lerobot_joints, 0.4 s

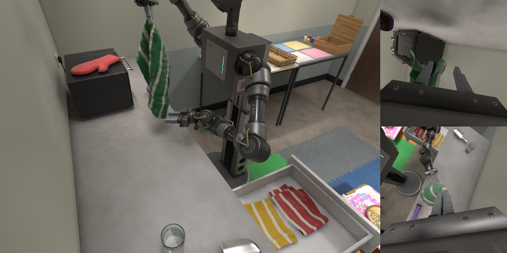R joints 146 8 -102 67 -71 66 41, 474 2 1485, 0 50 -87, 77 55 32, 2. L joints 41 50 -92 137 34 -37 35, 460 102 1033, 74 -64 -21, 65 76 0, 50. Torso joints 806. Camera 772 1011 1739, -34 -70 -63, -90 43 0
{"right_j1.pos": 146.0, "right_j2.pos": 8.4, "right_j3.pos": -102.2, "right_j4.pos": 66.9, "right_j5.pos": -70.8, "right_j6.pos": 65.6, "right_j7.pos": 40.9, "right_grip.pos": 2, "left_j1.pos": 41.2, "left_j2.pos": 49.8, "left_j3.pos": -91.7, "left_j4.pos": 136.6, "left_j5.pos": 34.1, "left_j6.pos": -36.9, "left_j7.pos": 35.1, "left_grip.pos": 46, "t1.pos": 805.9}

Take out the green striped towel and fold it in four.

{"right_j1.pos": 146.0, "right_j2.pos": 8.3, "right_j3.pos": -102.2, "right_j4.pos": 66.8, "right_j5.pos": -70.8, "right_j6.pos": 65.6, "right_j7.pos": 40.9, "right_grip.pos": 0, "left_j1.pos": 42.1, "left_j2.pos": 45.9, "left_j3.pos": -91.2, "left_j4.pos": 133.1, "left_j5.pos": 33.1, "left_j6.pos": -37.9, "left_j7.pos": 36.3, "left_grip.pos": 46, "t1.pos": 805.9}
